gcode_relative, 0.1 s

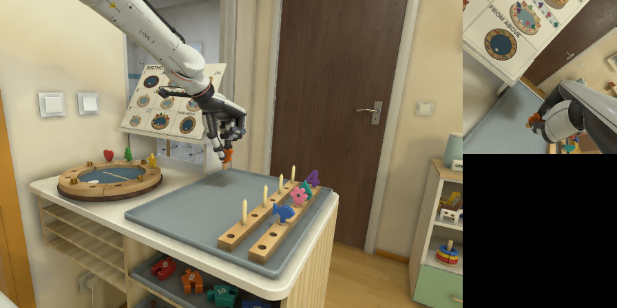R 738 40 132, 7 -17 -98, 99 -6 8, 0, tips 22 54 176, 23 80 178, 10 64 90, -15 60 79, -31 60 72. Base. Camera 53 -385 326, 84 49 -24, 51 -86 4

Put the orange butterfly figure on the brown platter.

G91 G1 X-8.1 Y21.7 Z-0.7
